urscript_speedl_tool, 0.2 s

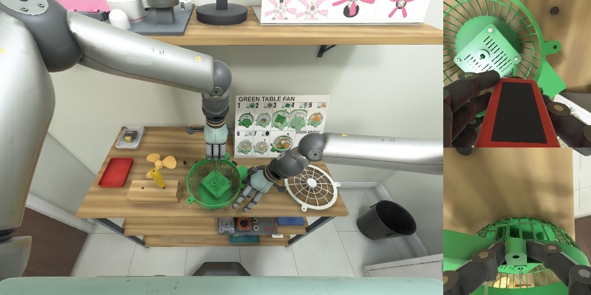R 88 610 306, -46 88 12, -26 0 -97, 13, tips 0 -17 144, 23 79 144, 0 13 146, -23 87 141. L -20 503 401, -1 100 2, 0 -2 100, 35, tips 0 25 144, 23 -25 147, 0 -28 145, -23 -24 146. Base. Head 0 50. Camera 700, 0 77 64, 100 0 0

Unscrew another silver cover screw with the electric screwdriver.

speedl(in_tool([0.000, 0.000, 0.000, 0.00, 0.00, 0.00]), a=5) # right
rq_move(255) # right
set_thumb([0.000, 0.000, 0.000]) # right
set_index([0.000, 0.000, 0.000]) # right
set_middle([0.000, 0.000, 0.000]) # right
set_ring([0.000, 0.000, 0.000]) # right
speedl(in_tool([0.007, 0.003, 0.009, 0.00, 0.00, 0.00]), a=5) # left
rq_move(214) # left
set_thumb([0.000, 0.000, 0.000]) # left
set_index([0.000, 0.000, 0.000]) # left
set_middle([0.000, 0.000, 0.000]) # left
set_ring([0.000, 0.000, 0.000]) # left
set_base([0.000, 0.000, 0.00])
set_head([0.00, 0.00])
